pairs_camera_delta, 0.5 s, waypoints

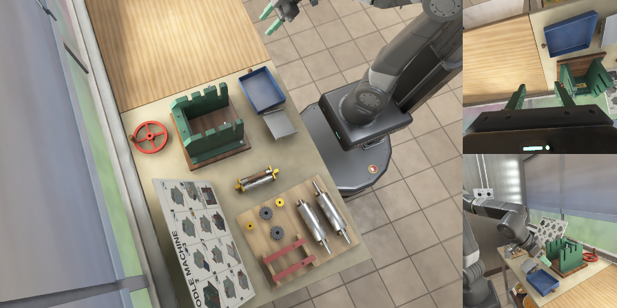R 121 -448 1098, -54 42 73, 25 91 -34, 58. Base. Camera 1144, -3 -31 -95

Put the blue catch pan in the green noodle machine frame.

position x=-14 y=+50 z=+62 rotation rx=+2.3 ry=+1.7 rz=-7.7 | base forward=+0 left=+0 turn_left=+0.0
